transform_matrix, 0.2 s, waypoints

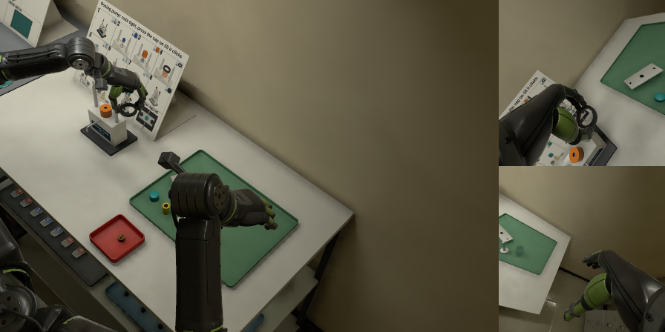R 418 -325 1227, 0 0 -100, 100 0 0, 96, tips 15 -12 123, 21 106 124, 4 106 125, -13 107 122, -28 104 102. L 562 290 1004, 0 0 -100, -97 24 0, 43, tips 15 -16 124, 24 -75 126, 6 -74 125, -10 -42 56, -22 -42 51. Base. Camera 9 -709 2017, 50 46 -74, 75 -65 11
right matrix: 0.001 1.000 -0.002 0.418 1.000 -0.001 0.001 -0.325 0.001 -0.002 -1.000 1.227; gripper: 0.096; thumb: 0.015 -0.012 0.123; index: 0.021 0.106 0.124; middle: 0.004 0.106 0.125; ring: -0.013 0.107 0.122; little: -0.028 0.104 0.102
left matrix: -0.241 -0.970 0.003 0.562 -0.970 0.241 0.000 0.290 -0.001 -0.002 -1.000 1.004; gripper: 0.043; thumb: 0.015 -0.016 0.124; index: 0.024 -0.075 0.126; middle: 0.006 -0.074 0.125; ring: -0.010 -0.042 0.056; little: -0.022 -0.042 0.051
base: 0.000 0.000 0.000

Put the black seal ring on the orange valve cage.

right matrix: 0.001 1.000 -0.003 0.418 1.000 -0.001 0.001 -0.325 0.001 -0.003 -1.000 1.227
left matrix: -0.312 -0.950 0.001 0.558 -0.950 0.312 0.001 0.327 -0.001 -0.001 -1.000 1.036; gripper: 0.028; thumb: 0.016 -0.025 0.124; index: 0.023 -0.070 0.125; middle: 0.006 -0.071 0.124; ring: -0.010 -0.041 0.057; little: -0.021 -0.041 0.051
